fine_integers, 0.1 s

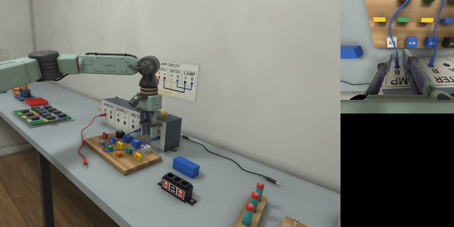R 759 -279 94, 7 -3 -100, 26 96 -1, 26. Base. Camera 110 -703 392, 85 45 -27, 49 -87 9
75878,-27925,9418,4087,30393,-270,2642,0,0,0

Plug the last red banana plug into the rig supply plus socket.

72467,-25868,11218,7660,28149,-527,2643,-4,2,1
